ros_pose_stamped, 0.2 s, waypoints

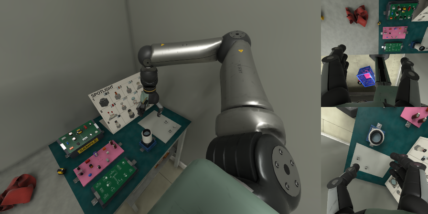R 493 -350 227, 2 2 -100, 83 56 2, 74, tips 0 -46 145, 23 45 146, 0 45 147, -23 45 147. L 565 175 502, 0 0 -100, 0 -100 0, 126, tips 0 76 145, 23 -74 147, 0 -74 147, -23 -74 147. Base. Head -44 41. Camera 117 -61 681, 54 -53 -66, -69 -72 0
right_pose: {position: {x: 0.4935, y: -0.3497, z: 0.2270}, orientation: {x: 0.468, y: 0.884, z: 0.012, w: 0.003}}
right_gripper: {position: 0.0738}
right_thumb: {thumb_x: 0.0000, thumb_y: -0.0465, thumb_z: 0.1448}
right_index: {index_x: 0.0230, index_y: 0.0450, index_z: 0.1464}
right_middle: {middle_x: 0.0000, middle_y: 0.0451, middle_z: 0.1469}
right_ring: {ring_x: -0.0230, ring_y: 0.0451, ring_z: 0.1467}
left_pose: {position: {x: 0.5650, y: 0.1749, z: 0.5022}, orientation: {x: -1.000, y: 0.000, z: 0.002, w: 0.001}}
left_gripper: {position: 0.1261}
left_thumb: {thumb_x: 0.0000, thumb_y: 0.0757, thumb_z: 0.1449}
left_index: {index_x: 0.0230, index_y: -0.0741, index_z: 0.1465}
left_middle: {middle_x: 0.0000, middle_y: -0.0741, middle_z: 0.1465}
left_ring: {ring_x: -0.0230, ring_y: -0.0741, ring_z: 0.1465}
base: {forward: 0.0000, left: 0.0000, turn_left: 0.000}
head: {pan: -0.768, tilt: 0.710}

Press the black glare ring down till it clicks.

right_pose: {position: {x: 0.4946, y: -0.3536, z: 0.2309}, orientation: {x: 0.467, y: 0.884, z: 0.006, w: 0.006}}
right_gripper: {position: 0.0747}
right_thumb: {thumb_x: 0.0000, thumb_y: -0.0475, thumb_z: 0.1443}
right_index: {index_x: 0.0230, index_y: 0.0454, index_z: 0.1464}
right_middle: {middle_x: 0.0000, middle_y: 0.0453, middle_z: 0.1461}
right_ring: {ring_x: -0.0230, ring_y: 0.0450, ring_z: 0.1464}
left_pose: {position: {x: 0.5633, y: 0.1758, z: 0.5031}, orientation: {x: -1.000, y: 0.000, z: 0.001, w: 0.000}}
base: {forward: -0.0003, left: 0.0000, turn_left: 0.000}
head: {pan: -0.756, tilt: 0.711}
